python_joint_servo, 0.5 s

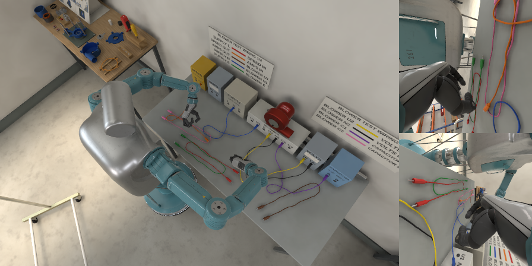R joints 19 98 -40 96 155 -61 -157, 378 -422 138, 58 27 -77, -42 91 0, 13, tips 17 27 106, 18 66 108, 7 44 74. L joints 75 9 -86 72 123 -82 -146, 364 -74 93, -10 -64 -76, 99 -15 0, 13, tips 18 -27 106, 17 -67 108, 6 -43 74. Torso joints 352. Base. Camera 28 -629 1358, 23 36 -91, 69 -71 -11
right.servo_j([0.335, 1.711, -0.706, 1.682, 2.711, -1.070, -2.749])
right.gripper.move(0.013)
right.move_thumb(0.017, 0.027, 0.106)
right.move_index(0.018, 0.066, 0.108)
right.move_middle(0.007, 0.044, 0.074)
left.servo_j([1.308, 0.151, -1.502, 1.256, 2.149, -1.439, -2.542])
left.gripper.move(0.013)
left.move_thumb(0.018, -0.027, 0.106)
left.move_index(0.017, -0.067, 0.108)
left.move_middle(0.006, -0.043, 0.074)
torso.move(0.352)
base.move(0.000, 0.000, 0.000)

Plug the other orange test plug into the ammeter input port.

right.servo_j([0.336, 1.714, -0.703, 1.692, 2.709, -1.062, -2.742])
right.move_index(0.017, 0.067, 0.108)
left.servo_j([1.307, 0.159, -1.501, 1.262, 2.150, -1.438, -2.543])
left.move_thumb(0.017, -0.027, 0.107)
left.move_index(0.018, -0.068, 0.107)
base.move(-0.001, -0.084, 0.006)
